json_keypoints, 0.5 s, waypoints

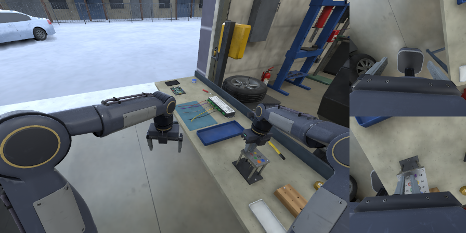R 524 -314 144, 0 1 -100, 24 -97 -1, 15. L 438 80 216, 0 0 -100, 0 -100 0, 110. Base. Camera 59 7 686, 78 7 -62, 9 -100 0
{"right": {"points": [524.0, -315.0, 263.8, 519.9, -297.5, 143.9, 528.0, -331.2, 143.7]}, "left": {"points": [438.5, 79.8, 335.5, 438.2, 14.9, 215.5, 438.2, 144.9, 215.6]}, "base": [0.0, 0.0, 0.000]}

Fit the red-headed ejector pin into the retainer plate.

{"right": {"points": [403.5, -409.9, 278.3, 399.6, -392.5, 158.3, 407.8, -426.2, 158.2]}, "left": {"points": [438.3, 79.8, 335.7, 437.9, 14.9, 215.6, 437.9, 144.9, 215.7]}, "base": [0.1, 0.1, 0.000]}
